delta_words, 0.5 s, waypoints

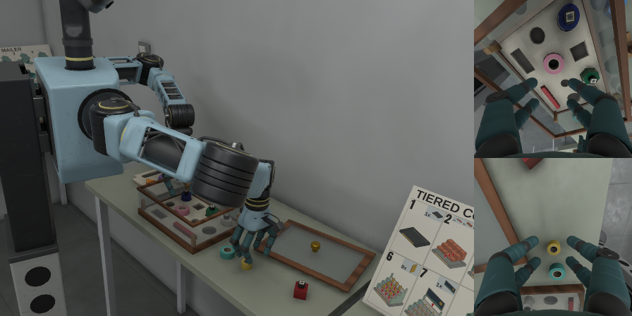R 69 644 890, 0 100 0, -76 0 -65, 41, tips 19 -29 131, 19 28 131, -19 29 131, -19 -28 131. L -137 598 1124, 3 99 -17, 97 1 23, 44, tips 18 30 131, 19 -31 132, -19 -31 131, -19 31 131. Base. Camera 704, 2 40 92, 100 -4 0

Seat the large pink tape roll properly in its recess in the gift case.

R right 0 open 1t500500499i500500500m500500499r500500500 L right 2 down 34 near 10 close 31t500485499i500517499m500517499r500484499 B500500500
